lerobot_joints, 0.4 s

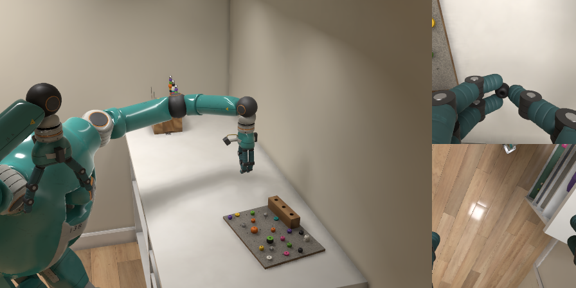R joints 169 100 -91 121 140 -115 4, 278 -284 1166, -1 0 -100, 47 88 0, 126, tips 0 -75 146, 12 74 147, -12 74 147. L joints 89 79 -48 79 -90 101 144, 561 413 924, -1 0 -100, -54 84 0, 4, tips 0 12 146, 12 -10 147, -12 -8 147. Torso joints 394. Base. Camera 916 -1137 1772, -26 87 -43, 96 29 0
{"right_j1.pos": 169.1, "right_j2.pos": 99.9, "right_j3.pos": -90.6, "right_j4.pos": 121.3, "right_j5.pos": 139.8, "right_j6.pos": -115.5, "right_j7.pos": 3.9, "right_grip.pos": 100, "right_thumb_x.pos": 0.0, "right_thumb_y.pos": -74.9, "right_thumb_z.pos": 145.6, "right_index_x.pos": 11.5, "right_index_y.pos": 73.6, "right_index_z.pos": 146.7, "right_middle_x.pos": -11.5, "right_middle_y.pos": 73.6, "right_middle_z.pos": 146.7, "left_j1.pos": 88.7, "left_j2.pos": 78.6, "left_j3.pos": -47.9, "left_j4.pos": 78.6, "left_j5.pos": -90.4, "left_j6.pos": 101.4, "left_j7.pos": 144.1, "left_grip.pos": 3, "left_thumb_x.pos": 0.0, "left_thumb_y.pos": 12.1, "left_thumb_z.pos": 145.6, "left_index_x.pos": 11.5, "left_index_y.pos": -9.6, "left_index_z.pos": 146.9, "left_middle_x.pos": -11.5, "left_middle_y.pos": -8.1, "left_middle_z.pos": 146.7, "t1.pos": 394.3, "forward.pos": 0.0, "left.pos": 0.0, "turn_left.pos": 0.0}

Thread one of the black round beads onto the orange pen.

{"right_j1.pos": 169.1, "right_j2.pos": 99.9, "right_j3.pos": -90.6, "right_j4.pos": 121.4, "right_j5.pos": 139.8, "right_j6.pos": -115.5, "right_j7.pos": 3.9, "right_grip.pos": 100, "right_thumb_x.pos": 0.0, "right_thumb_y.pos": -74.9, "right_thumb_z.pos": 145.6, "right_index_x.pos": 11.5, "right_index_y.pos": 73.6, "right_index_z.pos": 146.8, "right_middle_x.pos": -11.5, "right_middle_y.pos": 73.6, "right_middle_z.pos": 146.8, "left_j1.pos": 78.9, "left_j2.pos": 94.9, "left_j3.pos": -43.9, "left_j4.pos": 87.6, "left_j5.pos": -81.9, "left_j6.pos": 97.7, "left_j7.pos": 135.9, "left_grip.pos": 0, "left_thumb_x.pos": 0.0, "left_thumb_y.pos": 5.6, "left_thumb_z.pos": 143.1, "left_index_x.pos": 11.5, "left_index_y.pos": -5.2, "left_index_z.pos": 145.4, "left_middle_x.pos": -11.5, "left_middle_y.pos": -5.0, "left_middle_z.pos": 145.2, "t1.pos": 394.3, "forward.pos": 0.1, "left.pos": -0.1, "turn_left.pos": 0.0}
